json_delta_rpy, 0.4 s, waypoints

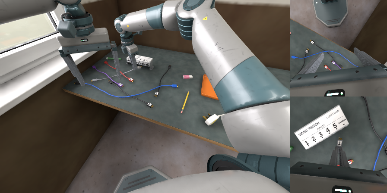R 757 -131 844, 3 -15 -99, -97 -23 1, 7. L 499 51 987, 0 0 -100, 0 100 0, 128. Camera 131 -22 1253, 64 -19 -74, -28 -96 0

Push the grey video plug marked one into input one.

{"right": {"position": {"x": 43.3, "y": 64.7, "z": 6.7}, "rotation": {"roll": -0.2, "pitch": 0.0, "yaw": 36.6}, "grip": 0.00}, "left": {"position": {"x": 0.8, "y": 0.6, "z": -0.5}}}
